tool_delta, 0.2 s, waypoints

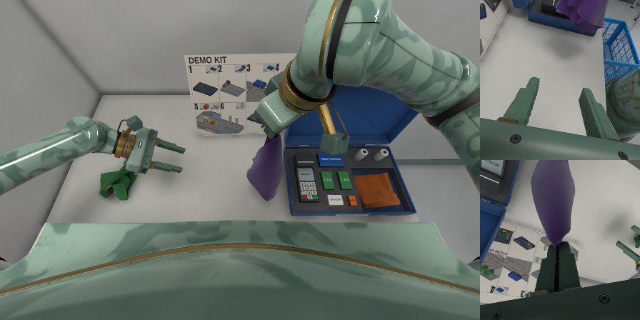R 64 308 226, -16 96 21, -78 0 -63, 2. L -175 481 246, 81 58 0, 0 1 -100, 51. Base. Head 0 63. Camera 671, 0 89 45, 100 0 0

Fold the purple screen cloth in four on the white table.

R501499500495500481502 L500500500 B500500500
